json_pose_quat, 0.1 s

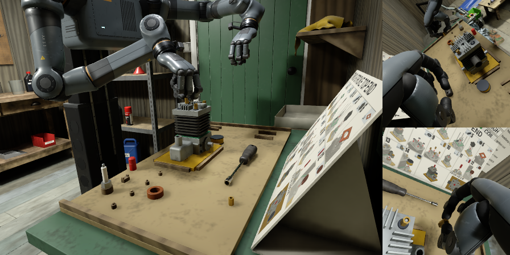R 486 -116 202, 0 0 -100, 96 -29 0, 0, tips 17 35 107, 25 56 109, 6 45 64, -14 42 57. L 520 194 285, 0 0 -100, -4 100 0, 3, tips 17 -32 107, 25 -60 109, 6 -44 75, -13 -40 67. Base. Camera 848 -650 301, -53 81 -26, 84 54 -5
{"right": {"position": [0.486, -0.116, 0.202], "rotation": [0.002, 0.802, 0.597, 0.000], "gripper": 0.000, "thumb": [0.017, 0.035, 0.107], "index": [0.025, 0.056, 0.109], "middle": [0.006, 0.045, 0.064], "ring": [-0.014, 0.042, 0.057]}, "left": {"position": [0.520, 0.194, 0.285], "rotation": [0.002, 0.021, -1.000, -0.001], "gripper": 0.003, "thumb": [0.017, -0.032, 0.107], "index": [0.025, -0.060, 0.109], "middle": [0.006, -0.044, 0.075], "ring": [-0.013, -0.040, 0.067]}, "base": [0.000, 0.000, 0.000]}

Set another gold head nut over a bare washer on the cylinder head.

{"right": {"position": [0.472, -0.057, 0.207], "rotation": [0.002, 0.797, 0.605, -0.002], "thumb": [0.018, 0.040, 0.105], "index": [0.025, 0.050, 0.106], "middle": [0.006, 0.045, 0.063], "ring": [-0.013, 0.041, 0.057]}, "left": {"gripper": 0.004, "thumb": [0.017, -0.032, 0.108]}}
